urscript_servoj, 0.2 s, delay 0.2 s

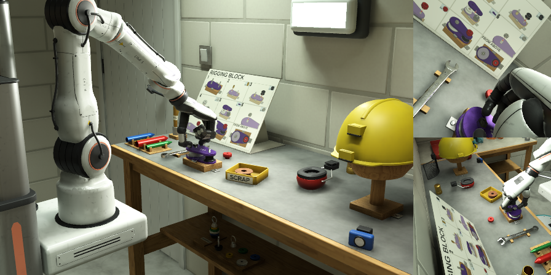R joints -15 -7 131 -40 28 40, 537 102 59, -1 -1 -100, 100 -9 -1, 13, tips 24 42 155, 24 91 156, 9 62 105, -14 57 94, -31 55 85. Torso joints 457. Base. Camera -512 -1127 533, 64 72 -26, 74 -67 -1
servoj([-0.2703, -0.1143, 2.2905, -0.6914, 0.4919, 0.6896])
rq_move(231)
set_thumb([0.024, 0.042, 0.155])
set_index([0.024, 0.091, 0.156])
set_middle([0.009, 0.062, 0.105])
set_ring([-0.014, 0.057, 0.094])
set_little([-0.031, 0.055, 0.085])
set_torso([0.457])
set_base([0.000, 0.000, 0.0000])

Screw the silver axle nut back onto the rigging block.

servoj([-0.1682, -0.1203, 2.2972, -0.1204, 0.3724, -0.0635])
set_ring([-0.014, 0.057, 0.093])
set_little([-0.030, 0.055, 0.084])
set_base([0.000, 0.000, -0.0002])
